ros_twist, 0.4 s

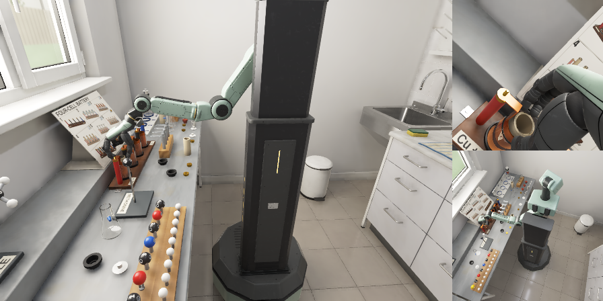R -51 691 133, 0 1 -100, -18 98 1, 44, tips 20 25 148, 31 87 150, 8 88 150, -13 50 70. Base. Camera -1045 278 627, 90 -6 -44, -6 -100 1

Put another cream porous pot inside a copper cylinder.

twist: {linear: {x: 0.067, y: -0.073, z: 0.108}, angular: {x: 0.00, y: 0.00, z: 0.00}}
gripper: {position: 0.053}
thumb: {thumb_x: 0.000, thumb_y: -0.014, thumb_z: 0.000}
index: {index_x: 0.000, index_y: 0.014, index_z: 0.000}
middle: {middle_x: 0.000, middle_y: 0.011, middle_z: 0.000}
ring: {ring_x: 0.000, ring_y: -0.005, ring_z: 0.012}
cmd_vel: {linear: {x: 0.000, y: 0.000}, angular: {z: 0.000}}
